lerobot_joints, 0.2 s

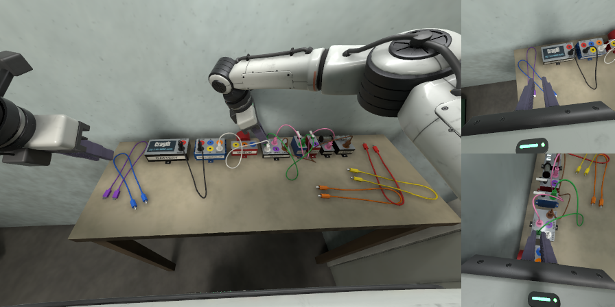R joints 99 3 -113 64 89 -96 149, 554 -132 934, 8 -49 -87, -100 -2 -8, 12. L joints 119 78 -105 138 80 -81 61, 411 291 1036, 46 0 -89, 0 -100 0, 21. Torso joints 373. Base. Head -2 50. Camera 147 -3 1338, 65 -3 -76, -4 -100 0
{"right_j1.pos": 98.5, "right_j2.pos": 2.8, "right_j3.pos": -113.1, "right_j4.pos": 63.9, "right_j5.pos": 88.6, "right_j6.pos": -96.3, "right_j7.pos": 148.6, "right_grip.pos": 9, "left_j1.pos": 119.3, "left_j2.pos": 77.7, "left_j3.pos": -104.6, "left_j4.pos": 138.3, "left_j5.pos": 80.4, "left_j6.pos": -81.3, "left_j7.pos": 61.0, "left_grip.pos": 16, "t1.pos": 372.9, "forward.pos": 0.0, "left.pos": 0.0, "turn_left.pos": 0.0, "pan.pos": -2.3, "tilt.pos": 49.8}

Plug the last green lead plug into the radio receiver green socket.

{"right_j1.pos": 98.2, "right_j2.pos": 3.2, "right_j3.pos": -113.0, "right_j4.pos": 63.7, "right_j5.pos": 88.5, "right_j6.pos": -95.9, "right_j7.pos": 148.3, "right_grip.pos": 0, "left_j1.pos": 119.3, "left_j2.pos": 77.6, "left_j3.pos": -104.7, "left_j4.pos": 138.2, "left_j5.pos": 80.4, "left_j6.pos": -81.2, "left_j7.pos": 61.0, "left_grip.pos": 16, "t1.pos": 372.9, "forward.pos": 0.1, "left.pos": 0.0, "turn_left.pos": 0.0, "pan.pos": -2.3, "tilt.pos": 49.7}
